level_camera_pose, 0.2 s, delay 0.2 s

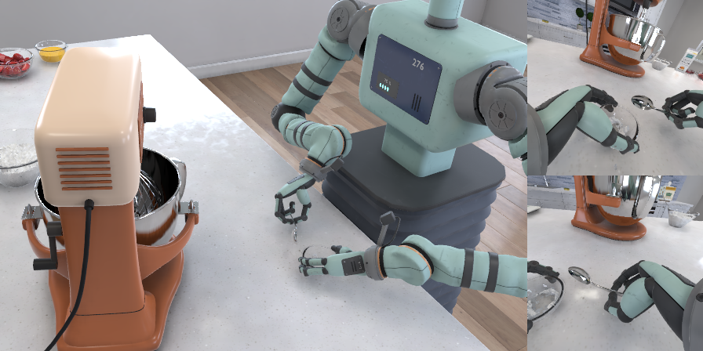R 117 754 937, 12 80 -58, -99 11 -5, 0, tips 15 32 90, 17 42 91, 5 37 54. L 165 752 840, -41 50 76, 86 -6 51, 66, tips 13 3 104, 17 -75 105, 3 -75 106. Camera 782, 4 56 83, 100 -7 0
R529689484512580442401511495000t500500500i500500500m500500500 L541688460459550576586494551066t500500500i500500500m500500500

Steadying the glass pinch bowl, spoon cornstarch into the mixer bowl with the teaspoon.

R529684486512580442401511495000t501508496i501493496m500501499 L541688460459550576586494551051t500496501i500502500m500502500
